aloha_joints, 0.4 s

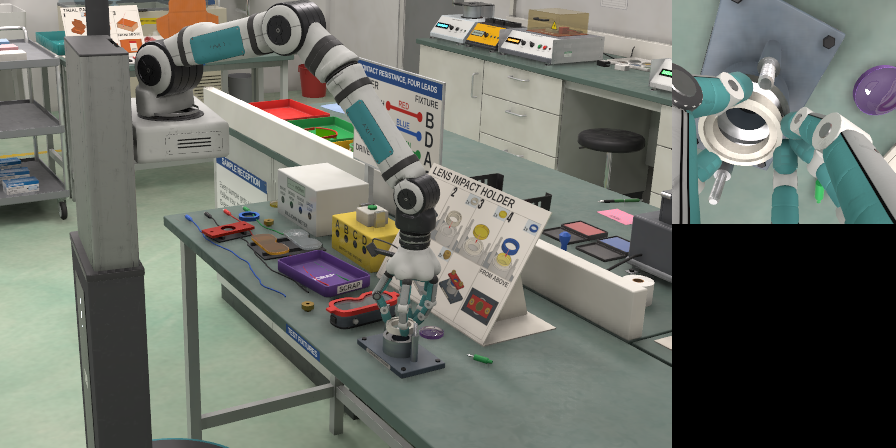R joints 55 65 75 0 40 -33, 416 -516 76, 0 0 -100, 93 -38 0, 30, tips 0 -46 147, 10 -4 148, 7 9 149, -6 10 148, -56 -16 148. Torso joints 855. Base. Camera -374 -2093 861, 35 88 -32, 93 -36 2
[0.968, 1.138, 1.310, 0.001, 0.693, -0.584, 0.19, 0.000, -0.046, 0.147, 0.010, -0.004, 0.148, 0.007, 0.009, 0.149, -0.006, 0.010, 0.148, -0.056, -0.016, 0.148, 0.855, 0.000, 0.000, 0.000]

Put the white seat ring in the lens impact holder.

[0.967, 1.167, 1.295, 0.001, 0.676, -0.582, 0.10, 0.000, -0.039, 0.145, 0.008, -0.002, 0.147, 0.005, 0.007, 0.147, -0.002, 0.003, 0.144, -0.050, -0.016, 0.148, 0.855, 0.000, 0.000, 0.000]
